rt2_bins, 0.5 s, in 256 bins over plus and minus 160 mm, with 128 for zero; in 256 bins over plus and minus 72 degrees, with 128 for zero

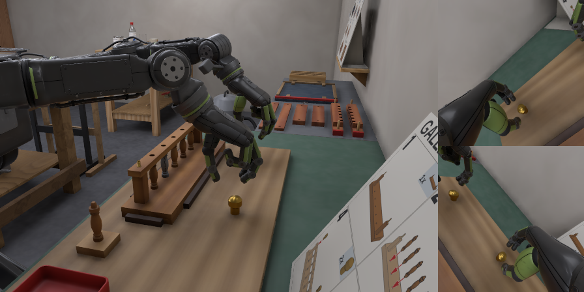R 694 -137 958, 0 1 -100, 97 24 1, 36, tips 15 21 124, 23 72 125, 6 72 125, -10 40 66, -22 40 59. L 720 116 958, 1 0 -100, -98 21 -1, 35, tips 15 -21 124, 24 -72 125, 6 -72 125, -10 -41 63, -22 -39 57. Base. Camera 763 -737 1243, -14 92 -36, 99 15 0

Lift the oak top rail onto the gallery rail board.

0 55 119 171 128 128 107 160 128 128 128 128 128 128 128 128 128 128 128 128 129 127 129 60 156 171 127 128 134 160 128 128 128 128 128 128 128 128 128 128 129 130 128 128 130 128 128 128
